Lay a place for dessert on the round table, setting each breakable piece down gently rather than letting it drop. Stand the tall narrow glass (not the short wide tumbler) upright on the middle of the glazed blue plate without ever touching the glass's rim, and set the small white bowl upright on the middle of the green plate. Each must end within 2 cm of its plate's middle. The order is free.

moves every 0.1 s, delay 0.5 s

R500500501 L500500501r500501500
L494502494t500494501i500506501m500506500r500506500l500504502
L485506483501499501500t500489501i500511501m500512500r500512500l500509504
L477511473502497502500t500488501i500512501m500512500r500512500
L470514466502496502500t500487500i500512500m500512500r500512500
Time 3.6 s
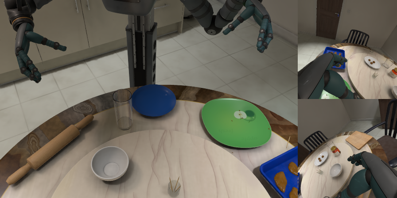C545 R428615405582548469456518412096t515488623i521606624m504606625r487607622l472604602e378617500 L570608425442559444434506575096t515512623i521394624m504394625r487393622l472396602e567639501

L467515463503496503500t500488500i500511500m500512500r500512500l501505503
R499499502 L466516462503495503500t500488500i500511500m500512500r500512500l501509503
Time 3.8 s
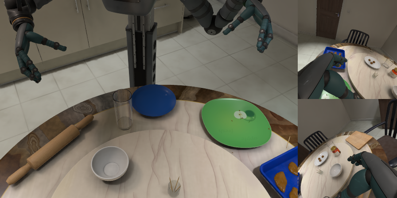C545 R428615405582548469456518412096t515488623i521606624m504606625r487607622l472604602e378617500 L570608425442559444434505575096t515512623i521395624m504394625r487394622l472396602e567639501

L466517463503495503500t500489500i500511500m500512500r500511500l501513503
L465518465503495503500t500489500i500504500m500502500r500504500
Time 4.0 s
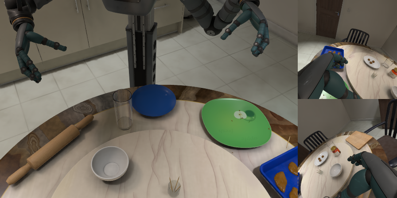C545 R428615405582548469456518412096t515488623i521606624m504606625r487607622l472604602e378617500 L566610420442559444433504574086t515504624i521403626m504402625r487402622l472402605e567639500

L465519466504494504500t500501500m500501500r500502500l500502500
L464519466504494504500t500501500i500501500m500501500r500502500l500503500
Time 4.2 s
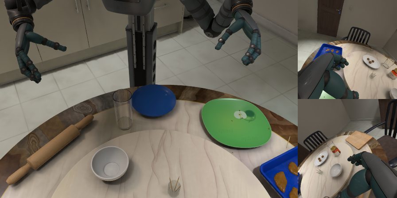C545 R428615405582548469456518412096t515488623i521606624m504606625r487607622l472604602e378617500 L559613412442559444431501572072t515497624i521410626m504409625r488409622l472404606e566640498

L463520467504494504500t501488498i500509499m500506499
L463521468504494504500t500498500i500503500m500502500l500502500
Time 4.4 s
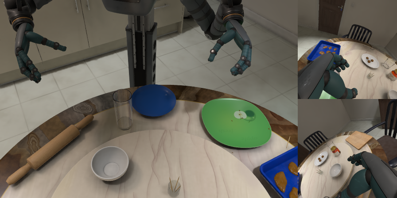C545 R428615405582548469456518412096t515488623i521606624m504606625r487607622l472604602e378617500 L551617403443560444428497569058t515489624i521417626m504417625r488417622l473411609e566639493

L463522470504494504500t500491499i500505500m500503500l500501500
L462523471504495504500t499506500i500497500m500499500
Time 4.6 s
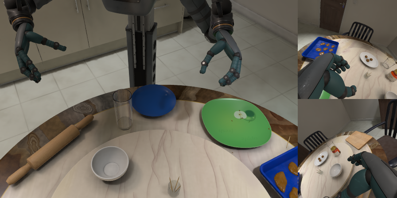C545 R428615405582548469456518412096t515488623i521606624m504606625r487607622l472604602e378617500 L543621395444560443426494567048t515483624i521421626m504420625r488420622l473417610e566639487

L461523472504495504500t500504500
L460524474503495504500m500499500
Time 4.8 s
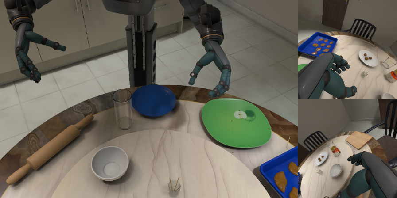C545 R428615405582548469456518412096t515488623i521606624m504606625r487607622l472604602e378617500 L533627385445560442422488562046t515483624i521423625m504422625r488422622l473419609e561640476

L460525476503495504500
L460525477503495503500
